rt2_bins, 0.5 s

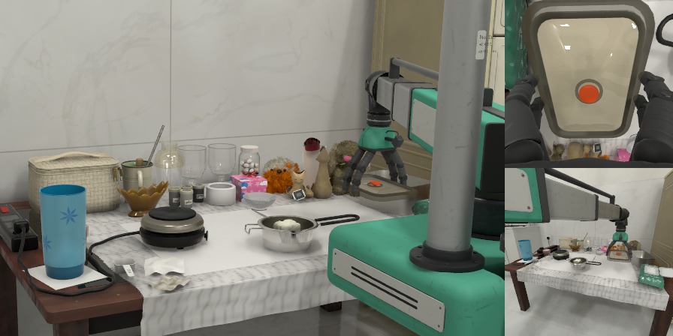R 779 -351 112, 0 0 -100, -1 100 0, 126, tips 18 -74 146, 18 74 146, -18 74 146, -18 -74 146. Camera -729 813 552, 86 -47 -21, -47 -88 3

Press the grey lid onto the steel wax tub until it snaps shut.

0 128 128 128 128 128 128 16 128 128 128 128 128 128 128 128 128 128 128 128
